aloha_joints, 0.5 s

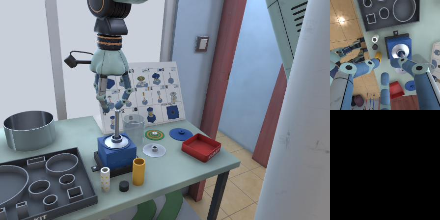R joints -26 18 96 -2 62 64, 439 213 255, 0 0 -100, 80 -60 0, 26, tips 0 -21 146, 18 11 147, -18 11 146. Torso joints 309. Camera -107 358 503, 79 -46 -41, -46 -88 10
[-0.456, 0.311, 1.677, -0.041, 1.074, 1.117, 0.19, 0.000, -0.021, 0.146, 0.018, 0.011, 0.147, -0.018, 0.011, 0.146, 0.309]

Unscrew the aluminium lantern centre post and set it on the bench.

[-0.390, 0.332, 1.489, -0.033, 1.240, 2.142, 0.18, 0.000, -0.021, 0.147, 0.019, 0.011, 0.146, -0.018, 0.011, 0.146, 0.309]
